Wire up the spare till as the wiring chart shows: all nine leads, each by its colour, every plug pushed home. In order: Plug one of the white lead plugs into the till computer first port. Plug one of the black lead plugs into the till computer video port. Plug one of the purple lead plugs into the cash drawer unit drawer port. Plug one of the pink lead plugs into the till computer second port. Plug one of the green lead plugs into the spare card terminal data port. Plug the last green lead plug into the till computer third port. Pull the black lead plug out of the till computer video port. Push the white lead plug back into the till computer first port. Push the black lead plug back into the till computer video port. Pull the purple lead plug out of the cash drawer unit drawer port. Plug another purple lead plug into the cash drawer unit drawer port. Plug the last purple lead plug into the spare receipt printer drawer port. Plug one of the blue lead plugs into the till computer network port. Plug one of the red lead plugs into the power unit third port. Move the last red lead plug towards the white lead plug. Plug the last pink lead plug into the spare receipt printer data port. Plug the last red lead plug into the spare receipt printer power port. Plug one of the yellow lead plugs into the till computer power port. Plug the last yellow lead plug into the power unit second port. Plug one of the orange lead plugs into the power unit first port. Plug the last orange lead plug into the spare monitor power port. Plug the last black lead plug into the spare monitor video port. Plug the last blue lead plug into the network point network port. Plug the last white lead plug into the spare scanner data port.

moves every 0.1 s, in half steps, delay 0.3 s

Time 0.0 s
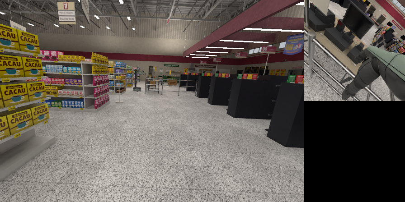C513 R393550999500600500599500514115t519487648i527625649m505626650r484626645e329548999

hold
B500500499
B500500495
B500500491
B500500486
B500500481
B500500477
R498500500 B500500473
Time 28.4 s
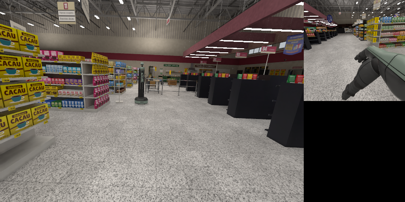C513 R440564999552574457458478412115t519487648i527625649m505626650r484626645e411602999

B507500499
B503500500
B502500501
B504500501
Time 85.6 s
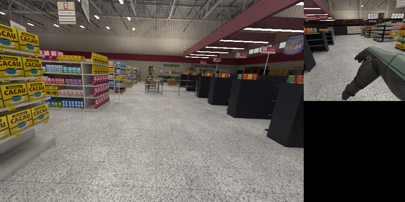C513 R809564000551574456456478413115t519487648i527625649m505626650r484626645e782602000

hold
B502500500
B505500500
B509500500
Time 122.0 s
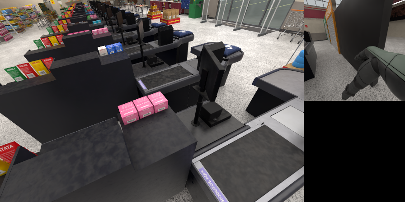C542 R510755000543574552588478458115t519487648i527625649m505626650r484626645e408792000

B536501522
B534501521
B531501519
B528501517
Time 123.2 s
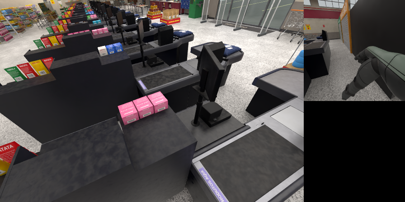C542 R540755000532574559594478476115t519487648i527625649m505626650r484626645e446792000

B506500502
B516500502
B530500499
B541500496
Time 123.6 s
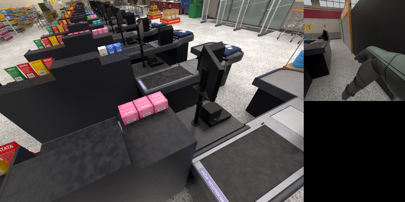C542 R542755000532574560595478477115t519487648i527625649m505626650r484626645e449792000

B547500496
B549500496
B548500496
B543500497
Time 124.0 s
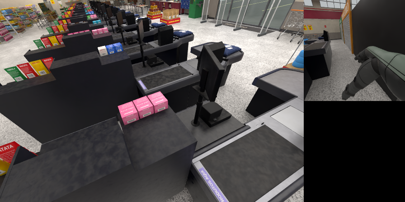C542 R552755000532574560595477478115t519487648i527625649m505626650r484626645e460792000

B534500497
B521500497
B508500498
hold
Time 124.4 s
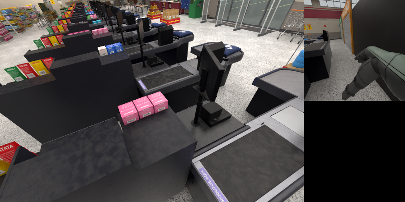C542 R572755000531574560595478478115t519487648i527625649m505626650r484626645e479792000

hold
hold
hold
hold
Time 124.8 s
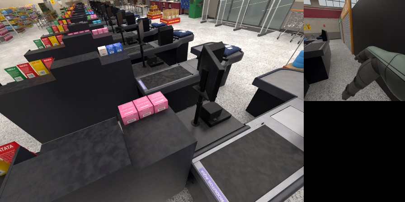C542 R578755000532574560595478477115t519487648i527625649m505626650r484626645e485792000

hold
hold
hold
hold
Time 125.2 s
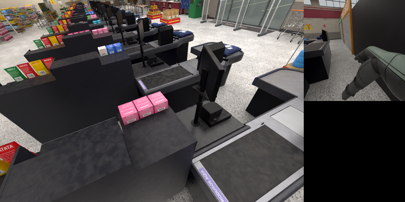C542 R578755000532574560595478477115t519487648i527625649m505626650r484626645e484792000

hold
B504500500
B509500499
B515500498
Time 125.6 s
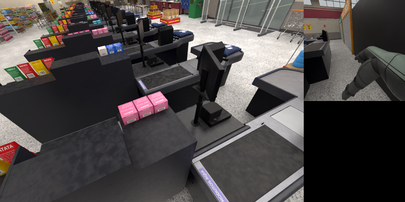C542 R577755000532574560595478477115t519487648i527625649m505626650r484626645e484792000

B521500497
B528500496
B533500495
B537500495
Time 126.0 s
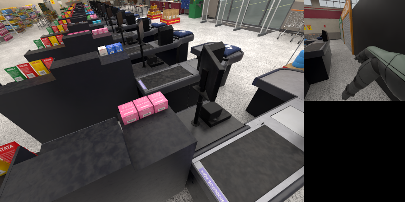C542 R580754000532574560595477477115t519487648i527625649m505626650r484626645e488792000

B542500496
B547500496
B551499496
B554499495
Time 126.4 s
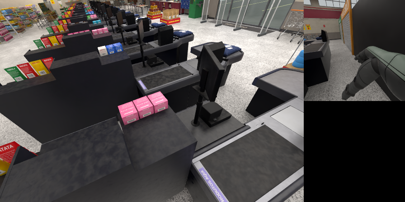C542 R594755000532574560595478477115t519487648i527625649m505626650r484626645e501792000

B557499497
B560500498
B562500498
B563499496
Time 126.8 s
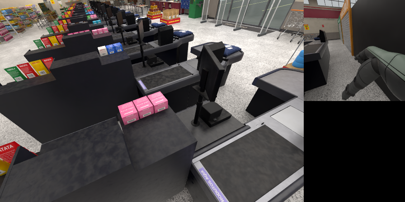C542 R616755000533574559594478475115t519487648i527625649m505626650r484626645e522792000

B563499495
B563500498
B563500498
B562500496
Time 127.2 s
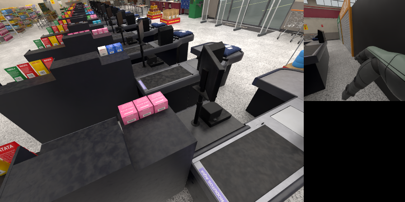C542 R642755000534574559594478474115t519487648i527625649m505626650r484626645e548792000

B560499496
B558499496
B555500498
B552500499
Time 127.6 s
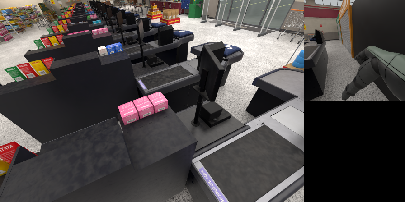C542 R669755000534574558594478473115t519487648i527625649m505626650r484626645e575792000

B548500497
B544500497
B540500498
B535500498
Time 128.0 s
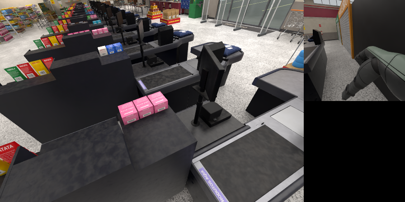C542 R694755000535574558594478473115t519487648i527625649m505626650r484626645e598792000

B529500498
B523500498
B517500499
B511500499
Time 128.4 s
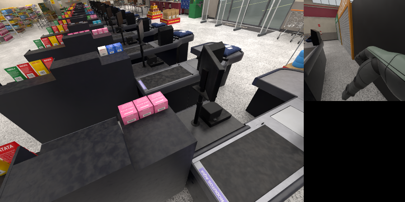C542 R711755000535574558593478472115t519487648i527625649m505626650r484626645e615792000

B505500500
B503500500
B507500501
B513500501
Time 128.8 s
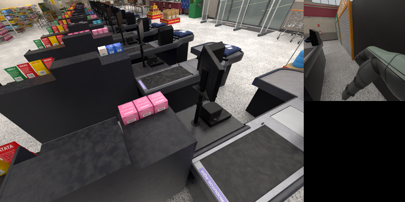C542 R719755000535574558593478471115t519487648i527625649m505626650r484626645e623792000

B519500501
B525500500
B531500500
B536500500
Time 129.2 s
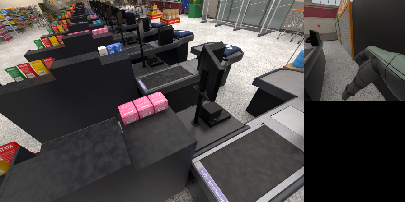C542 R721754000536573558593477471115t519487648i527625649m505626650r484626645e626792000

B542500500
B546500500
B550500500
B554500501
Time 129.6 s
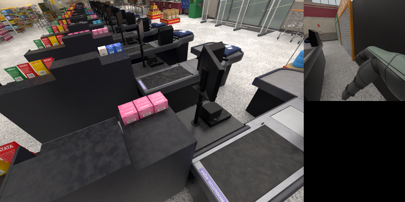C542 R734755000535574558593477472115t519487648i527625649m505626650r484626645e639792000

B557500501
B559500501
B561500500
B563500500
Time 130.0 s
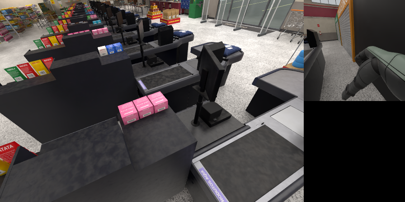C542 R756755000535574558593478472115t519487648i527625649m505626650r484626645e660792000

B563500501
B563500501
B563500501
B561500500
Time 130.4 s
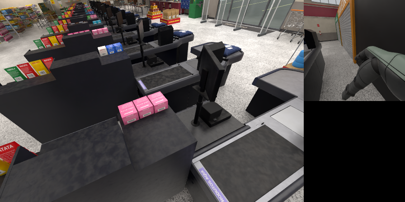C542 R781755000535574558593478472115t519487648i527625649m505626650r484626645e686792000

B559500500
B558500501
B555500501
B551500501
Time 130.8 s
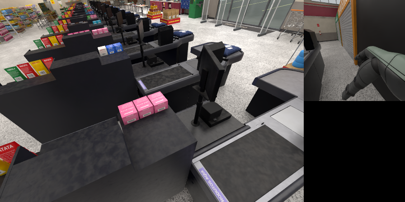C542 R808755000535574558593478472115t519487648i527625649m505626650r484626645e712792000

B547500500
B542500500
B537500500
B532500500
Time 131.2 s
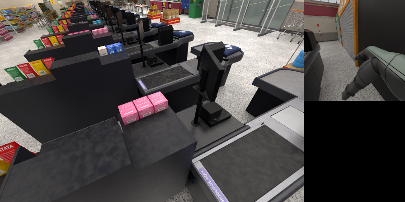C542 R831755000535574558593478472115t519487648i527625649m505626650r484626645e735792000

B527500500
B521500501
B515500501
B509500500
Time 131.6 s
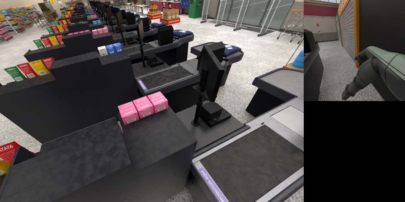C542 R847755000535574558593478472115t519487648i527625649m505626650r484626645e752792000

hold
B504500500
B509500501
B515500501
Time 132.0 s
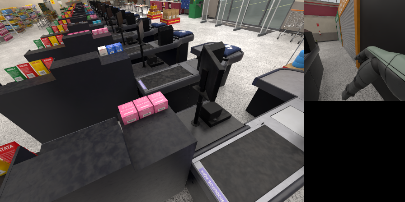C542 R854755000535574558593478472115t519487648i527625649m505626650r484626645e758792000

B521500502
B527500502
B532500503
B537500503
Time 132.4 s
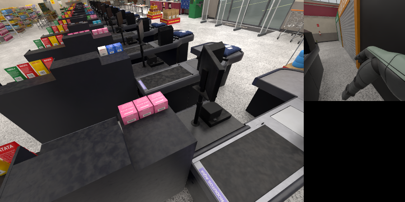C542 R857754000535573558593477472115t519487648i527625649m505626650r484626645e762792000

B542500503
B546500504
B550500504
B554500504
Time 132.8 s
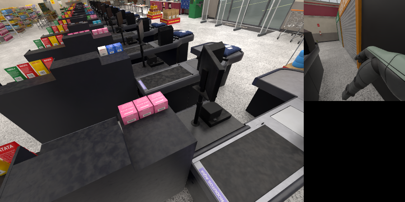C542 R870755000534574558594478473115t519487648i527625649m505626650r484626645e775792000

B557500505
B559500505
B561500505
B562500506
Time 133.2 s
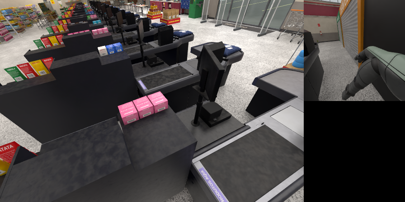C542 R890755000534574559594478474115t519487648i527625649m505626650r484626645e796792000

B563500506
B564500505
B564500505
B563500505
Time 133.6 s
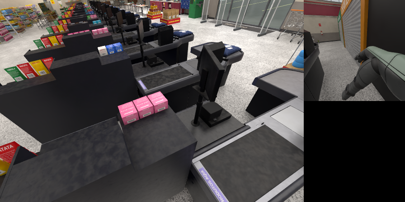C542 R915755000533574559594478476115t519487648i527625649m505626650r484626645e821792000

B562501505
B560501505
B557500503
B554500503
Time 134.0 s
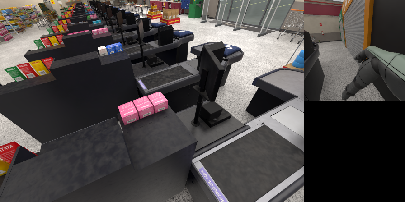C542 R940755000532574560595478477115t519487648i527625649m505626650r484626645e847792000

B551500504
B548500504
B543500504
B538500504
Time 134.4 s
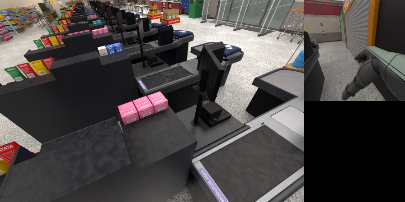C542 R963755000531574560595478478115t519487648i527625649m505626650r484626645e871792000

B534500502
B529500502
B523500502
B517500502
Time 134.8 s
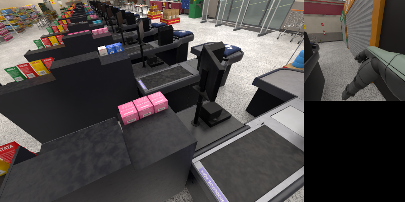C542 R981755000530574560595478479115t519487648i527625649m505626650r484626645e889792000

B512500501
B506500500
B503500499
B505500499
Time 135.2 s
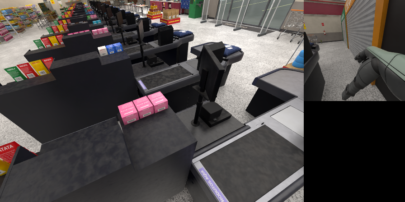C542 R990755000530574561595478480115t519487648i527625649m505626650r484626645e898792000

B509500499
B514500500
B520500500
B525500500
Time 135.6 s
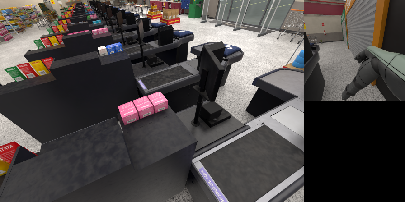C542 R992755000530574561595478480115t519487648i527625649m505626650r484626645e901792000

B529500500
B533500500
B537500500
B541500500
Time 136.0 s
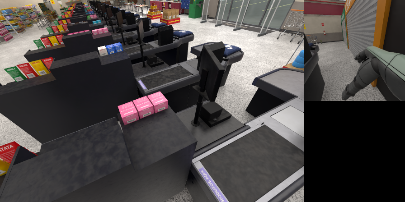C542 R999755000530574561595478480115t519487648i527625649m505626650r484626645e908792000

B545500500
B549500500
B552500500
B554500500
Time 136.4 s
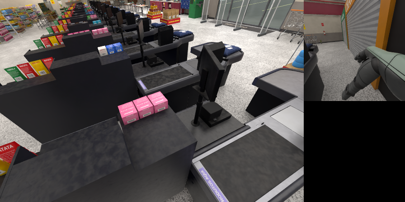C542 R999755000530574561595478480115t519487648i527625649m505626650r484626645e923792000

B557500500
B559500500
B561500500
B563500500
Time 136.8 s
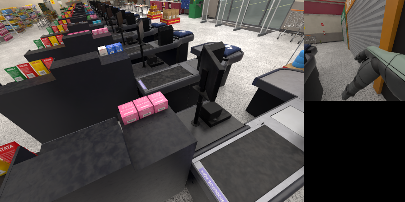C542 R999755000530574561595478480115t519487648i527625649m505626650r484626645e944792000

B564500500
B564500500
B565500500
B565500500
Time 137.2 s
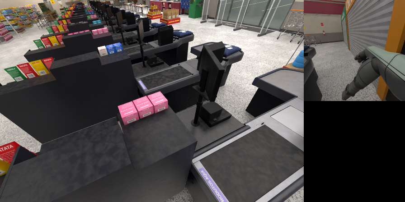C542 R999755000530574561595478480115t519487648i527625649m505626650r484626645e969792000

B565500500
B564500500
B563500500
B561500500
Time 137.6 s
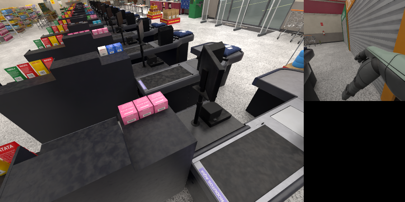C542 R999755000530574561595478480115t519487648i527625649m505626650r484626645e996792000

B559500499
B557500499
B555500500
B552500500
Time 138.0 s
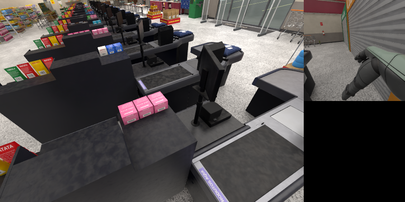C542 R999755000530574561595478480115t519487648i527625649m505626650r484626645e999792000

B548500500
B545500500
B542500500
B538500500
